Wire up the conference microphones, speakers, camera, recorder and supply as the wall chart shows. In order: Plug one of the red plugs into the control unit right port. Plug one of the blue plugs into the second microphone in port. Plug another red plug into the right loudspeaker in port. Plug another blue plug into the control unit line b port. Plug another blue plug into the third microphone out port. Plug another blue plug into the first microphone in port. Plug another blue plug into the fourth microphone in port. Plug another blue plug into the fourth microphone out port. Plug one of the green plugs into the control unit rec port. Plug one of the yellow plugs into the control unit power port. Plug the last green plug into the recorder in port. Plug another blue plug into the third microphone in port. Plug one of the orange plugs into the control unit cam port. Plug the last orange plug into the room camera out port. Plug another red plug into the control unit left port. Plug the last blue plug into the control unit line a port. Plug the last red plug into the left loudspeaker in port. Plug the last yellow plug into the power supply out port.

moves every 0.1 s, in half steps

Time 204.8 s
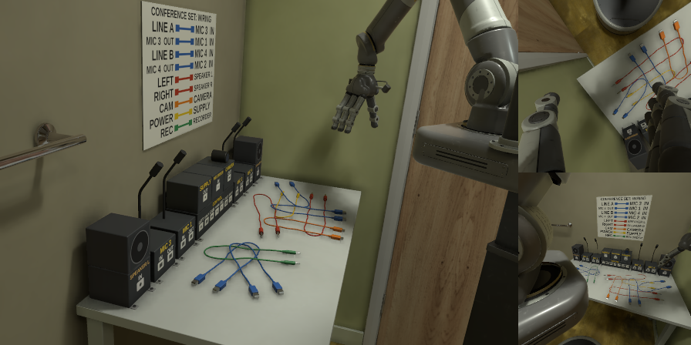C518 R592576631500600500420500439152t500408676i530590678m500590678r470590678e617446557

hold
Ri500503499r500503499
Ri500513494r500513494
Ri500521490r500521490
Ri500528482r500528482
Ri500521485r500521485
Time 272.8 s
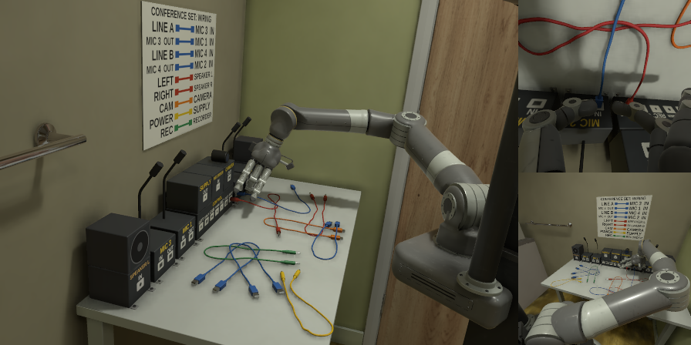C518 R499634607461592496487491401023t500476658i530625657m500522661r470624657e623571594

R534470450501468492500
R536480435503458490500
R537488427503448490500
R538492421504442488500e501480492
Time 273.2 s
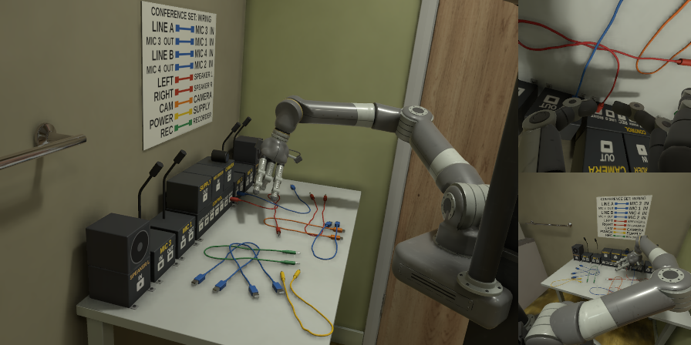C518 R507629594469594488518493402023t500476658i530625657m500522661r470624657e627566592

R537494415506440489500e495482491
R537496413507440491500e496476489
R539498415509440491500e492476489
R536500418509442491500e490478488
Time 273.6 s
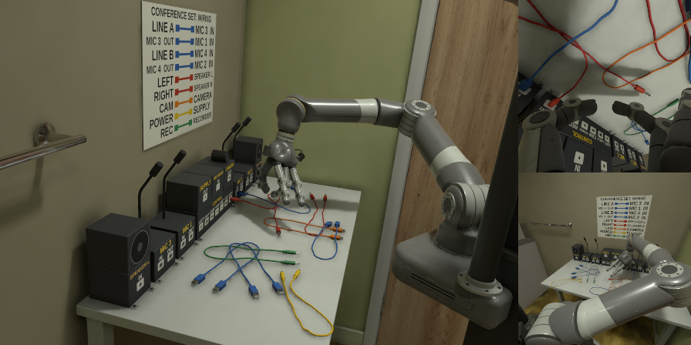C518 R516628575483597483559497420023t500476658i530625657m500522661r470624657e626561590

R532504424507446493500e489482490
R528508437507456495500e491486493
R523512455507466497500
R515514470502478498500
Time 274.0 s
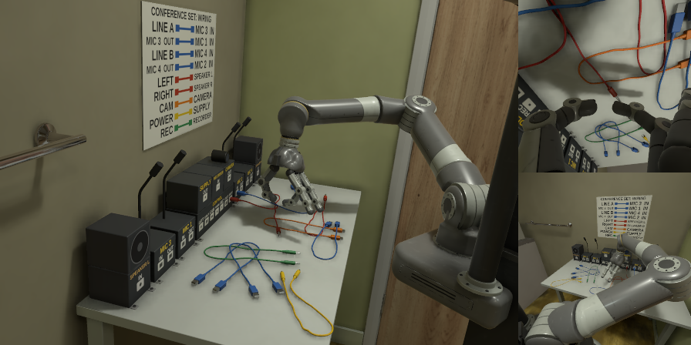C518 R522629561492599485583499445023t500476658i530625657m500522661r470624657e625557589

R507514483500488498500
R503512492
R500506498500498500500
R500502500
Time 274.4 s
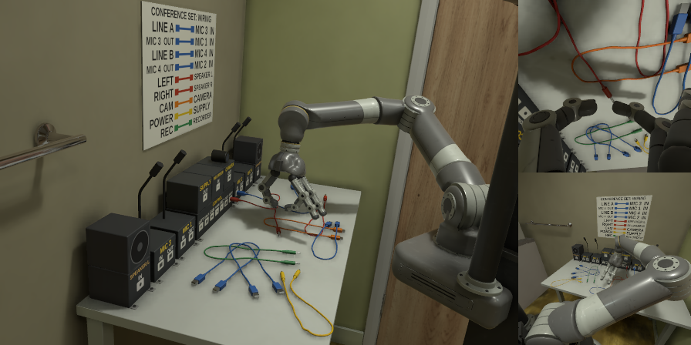C518 R523632558493599485586498450023t500476658i530625657m500522661r470624657e624558589

hold
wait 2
R500502500
R500508500
R498518498500498500500
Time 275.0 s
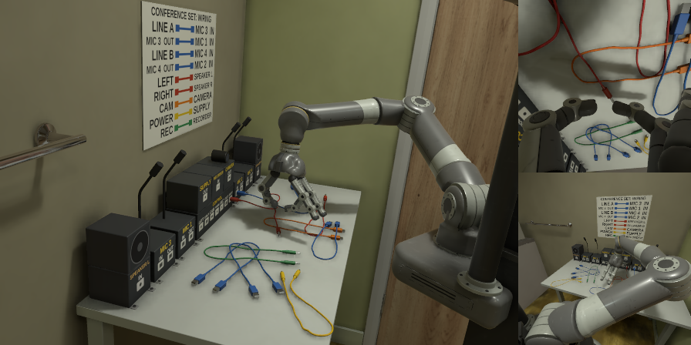C518 R523633558493599485586498450023t500476658i530625657m500522661r470624657e624558589

R496526497
R496536497500496500500
R498544498498496500500e494528511
R498542498e496530512
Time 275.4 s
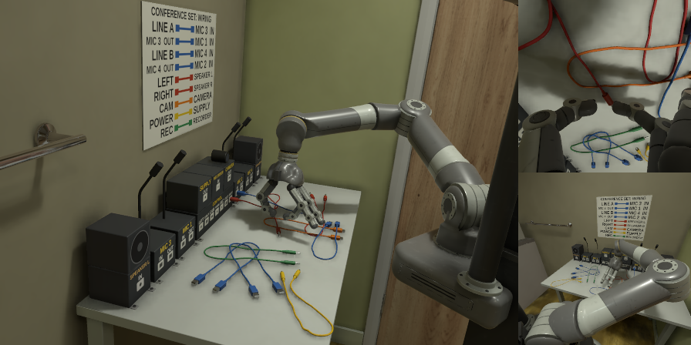C518 R522641558494599484588498452023t500476658i530625657m500522661r470624657e623562590

R500536498e497524510
R500530498
R500526500
R500518500
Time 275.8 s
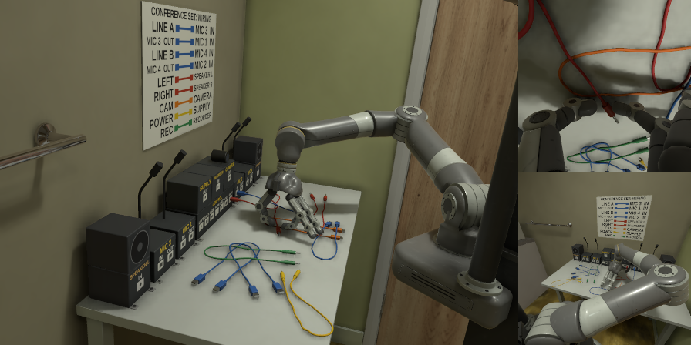C518 R522648557494598484588498452023t500476658i530625656m500522661r470624657e622566592

R500512500
R500508502
Ri500497502
R502506500i500497503
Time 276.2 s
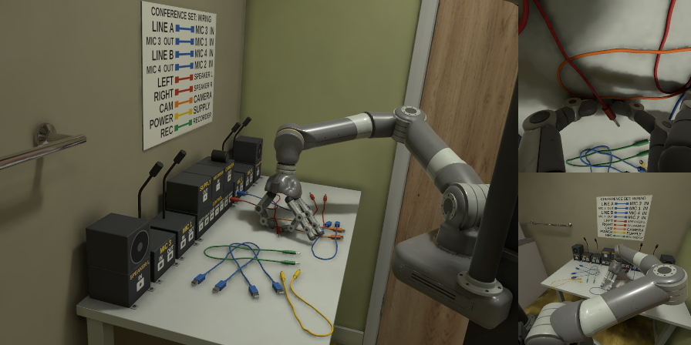C518 R522649558495598484588497452023t500476658i530627655m500522661r470624657e621567592

Ri500496504
Ri500495504
Ri500495505m500499500
Rt500503501i500496503m500495500
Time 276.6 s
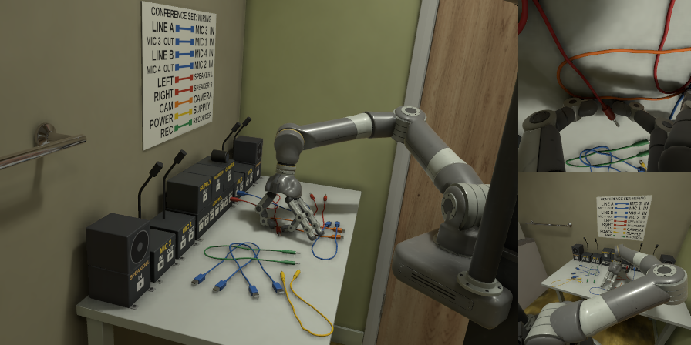C518 R522649557495599484588497452022t500477657i530627655m500522660r470624657e621567592

Rt500504501i500497503
Ri500498502m500495500
R502504500t500503500m500495500
R502504500t500503500m500495500
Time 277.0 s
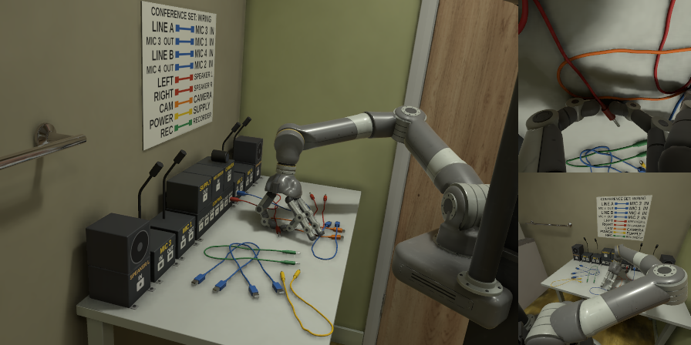C518 R522649558495599484588497452013t500480658i530627654m500516660r470624657e621567592

Rt500503500m500495500
Rt500503500m500495500
Rt500499500m500499499
Rt500503498i500495504m500493496r500497502
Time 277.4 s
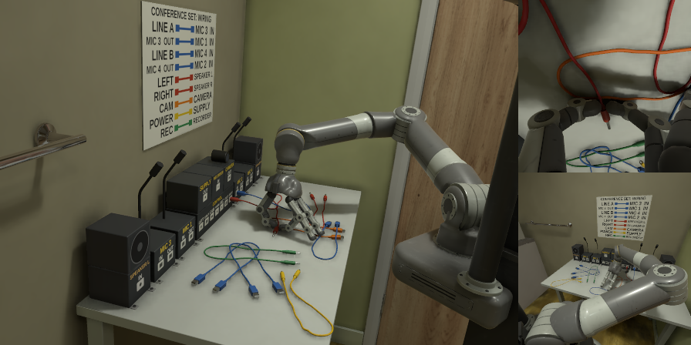C518 R522649558495599484588497452006t500482658i530627655m500512660r470624657e621567592

Rt500502499i500494505m500495497r500495505
Ri500493506r500495505
R500502500501498504500t500503499m500497499r500495504
R502502500i500493506m500496499r500498502
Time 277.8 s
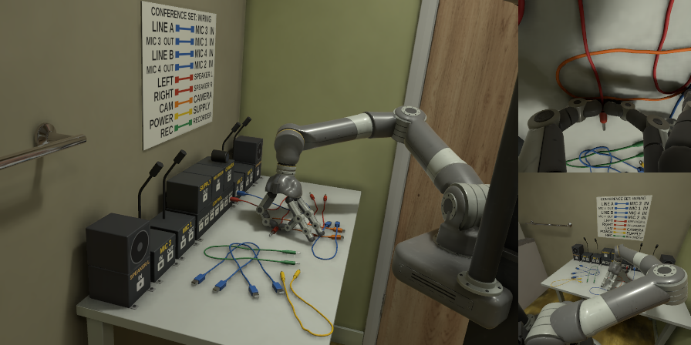C518 R523649557495599484588496452002t500483657i530627655m500508658r470619662e621567592

Rt500504499
Ri500493506m500495498r500497502
R500504502t500505498i500493506m500494497r500497502
Rt500506498m500492497
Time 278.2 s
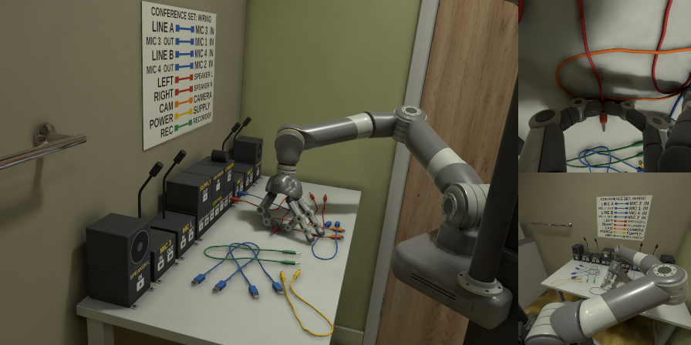C518 R523649557495599484588496452000t500484657i530626656m500508658r470616664e621566592

Rt500506497m500492496r500496503
Rt500506497m500491496r500494504
R500502502t500504499m500495498r500495503
R500500502t500503499m500496499r500499501
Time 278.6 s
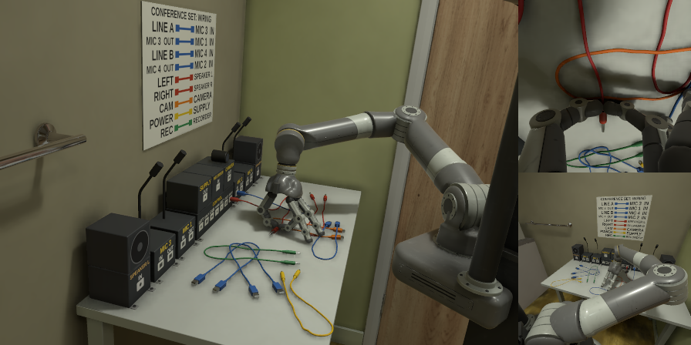C518 R523649557495599484588496452000t500485657i530626656m500508659r470611668e621566592

R500494502r500503498
R500488502
R498480500498504500500i500494505r500503498
R498474500495510493500t500504498i500494505
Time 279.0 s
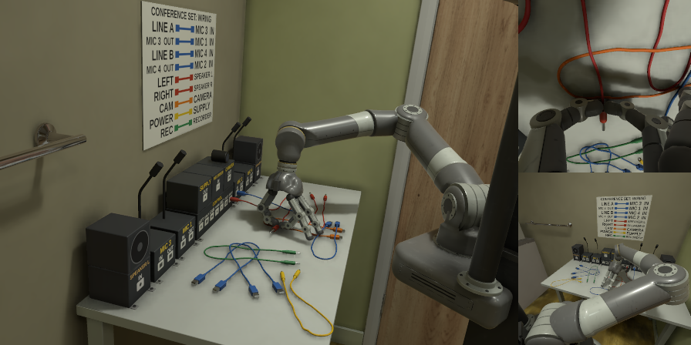C518 R523646557495598483587496451000t500485658i530620660m500508660r470613666e622565591

R498468502492518489500i500495504
R498466500490522484500i500495504
R498474500492518487500i500495503m500495497e484498496
R498486500495510493500i500496503
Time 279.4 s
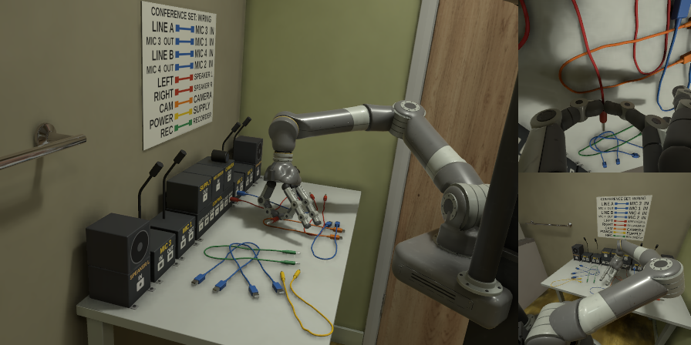C518 R522640557502597477578484440000t500486658i530615665m500508660r470615665e618563590

R500494500496504497500
Rr500499501
Ri500498501
Ri500498501r500499500
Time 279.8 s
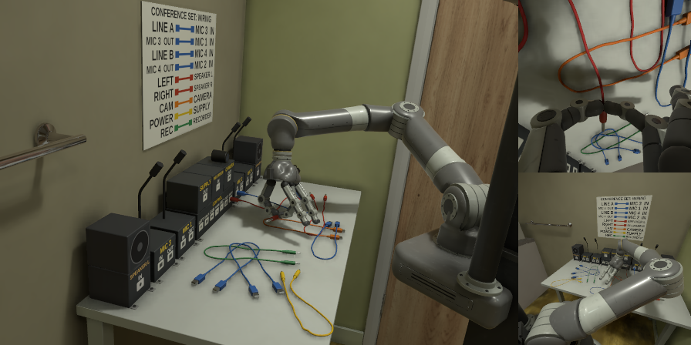C518 R522639557502597476577483439000t500486658i530612667m500508660r470615665e618563590

Rr500501499 B501500500
B508500500
Rr500498501 B519500500
B525500500
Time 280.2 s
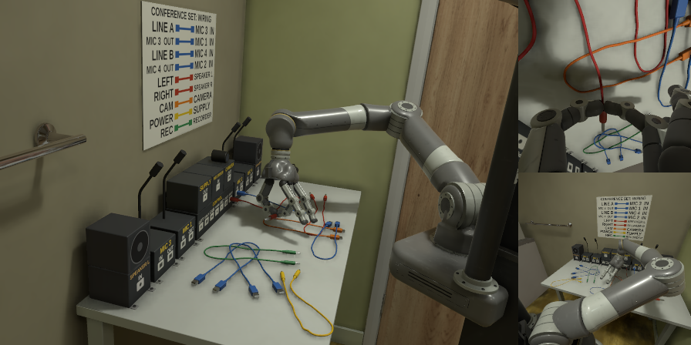C518 R520639560502597476577483439000t500486658i530611667m500508660r470615665e616563593

B518500500
Ri500498502m500494497r500496503
Rt500504498i500496503m500493496r500494503
Ri500494504r500493504
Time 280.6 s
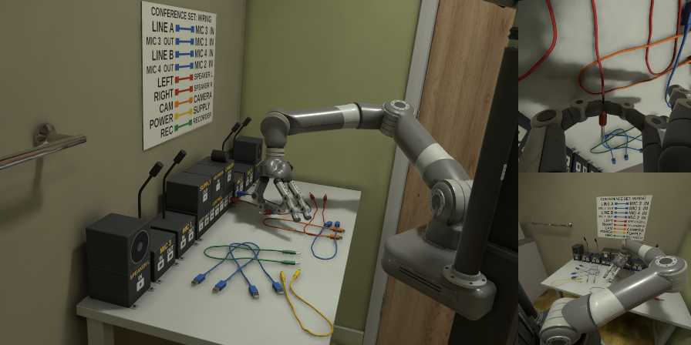C518 R517639564502597476577483439000t500486658i530610668m500508660r470610668e613563597

Rt500505497i500494504m500492495r500494504
Ri500494503m500491495r500494504
Rt500506497i500494503r500493504
hold
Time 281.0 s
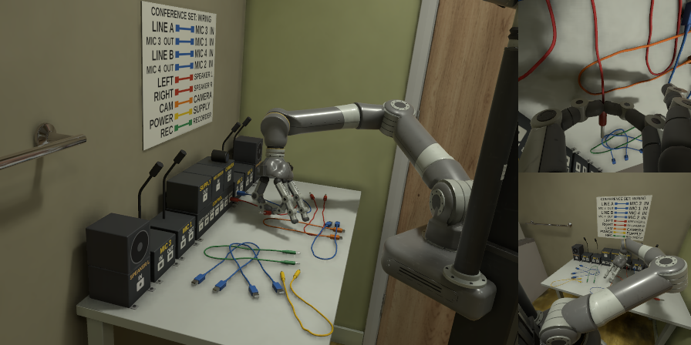C518 R517639564502597476577483439000t500486657i530602673m500508660r470602673e613563597

Ri500494503r500496502
Ri500494503r500496502
hold
R500498500t500508496m500487492r500497501
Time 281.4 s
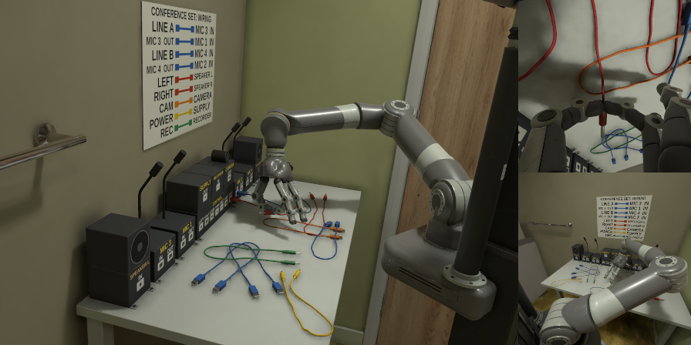C518 R517639564502597476577483439000t500486658i530596676m500508660r470597676e613563597

R500496498
R501488492500502500500t500508495m500486491
R502476486500504500500
R503460478502506500500
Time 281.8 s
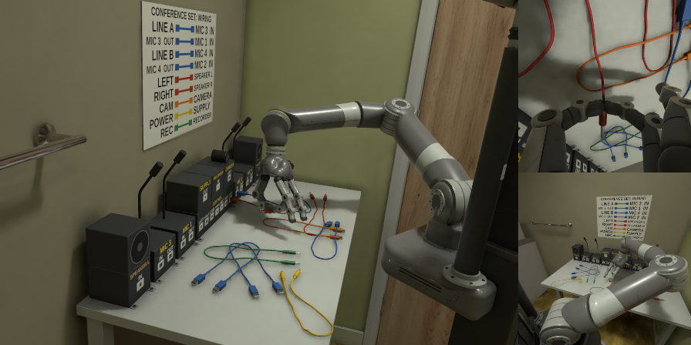C518 R517636562502597475576483437000t500487658i530595676m500508660r470595676e613562596

R504446470502508500500
R505434464502512500500e510470487
R504424458500514502500
R506418456500514500500t500510494m500483489
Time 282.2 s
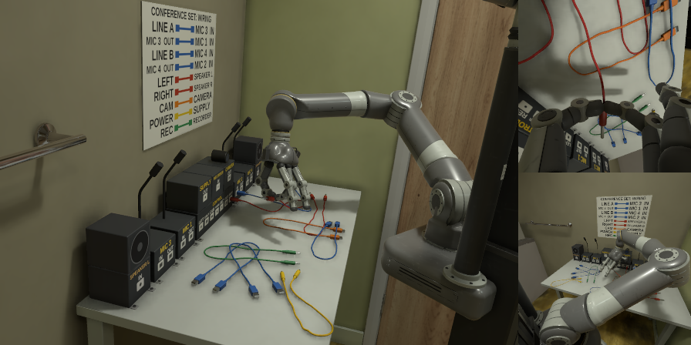C518 R518622555499597477570484431000t500487658i530595676m500508660r470595676e615554593

R506416458502512500500t500512493m500481487
R503414464502512500500t500513492m500479486e506460475
R504412472500514500500t500512493m500480487e506464477
R502410484502514500500t500514492m500478485e508460473
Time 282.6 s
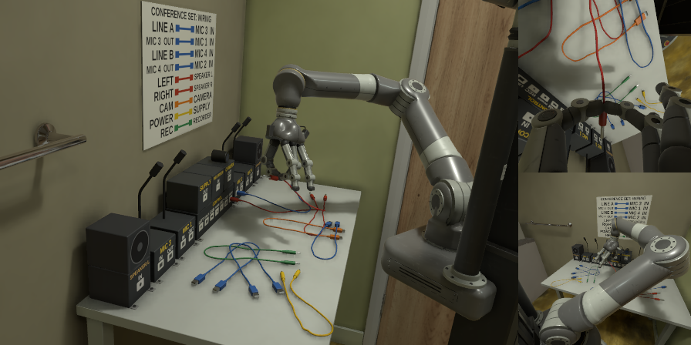C518 R519602547496598479563486423000t500487658i530595676m500508660r470595676e617544587

R503410494502514500500t500514491i500501500m500477484r500501500
R499408504500514500500t500515490i500502499m500476483r500502499
R498408512502514500500i500503499r500503499
R500406514502514500500t500516490m500475482e502460462
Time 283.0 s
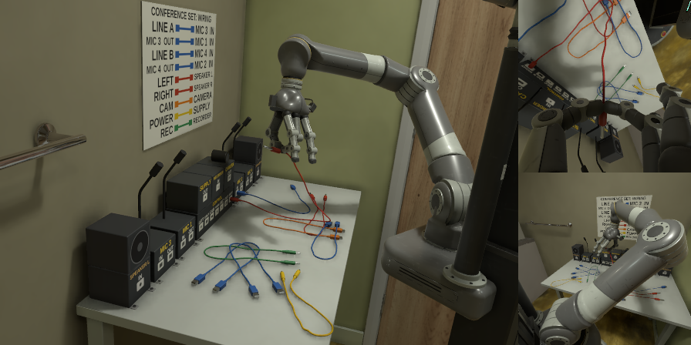C518 R519582547493598481554487417000t500487658i530597676m500508661r470597675e619534579

R500408514502514500500t500516489m500474481e497464463
R499416518502516500500t500517489e498464461
R499426520502518498500m500473480r500499500e497468463
R502448527502524498500
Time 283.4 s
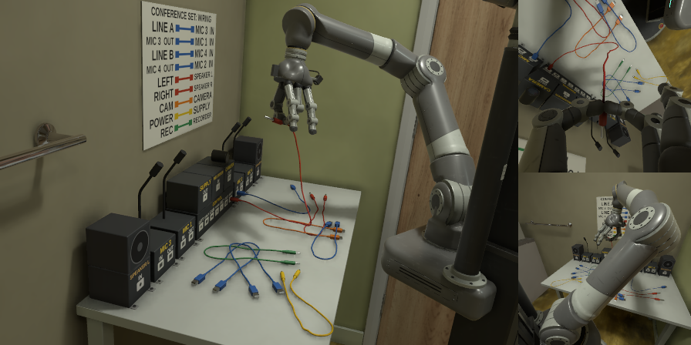C518 R519562551491598483543488411000t500487658i530598675m500508661r470598675e619527571

R501478533504534501500t500518487i500499500m500471478r500498500
R504508543504542501500
R506536552502550498500
R506556555502556498500t500519487i500498501m500471477r500499501e533516523
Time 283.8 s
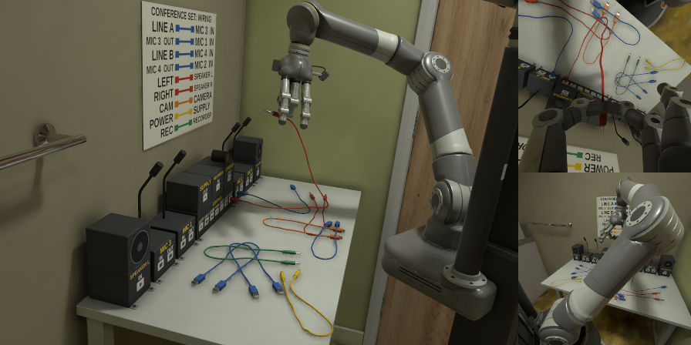C518 R520563561487598488512490401000t500487658i530597675m500508661r470596675e623525570

R506568557502558500500
R507572560502560500500
R507574560502558500500
R507572560502552498500e519518521
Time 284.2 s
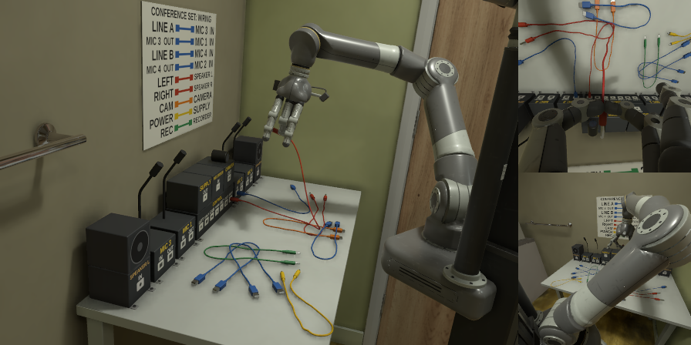C518 R521579574484599497467491406000t500487658i530596676m500508661r470595676e630529575

R507572562502544498500
R505572563502534498500
R504568565502522498500
R504566567502512500500
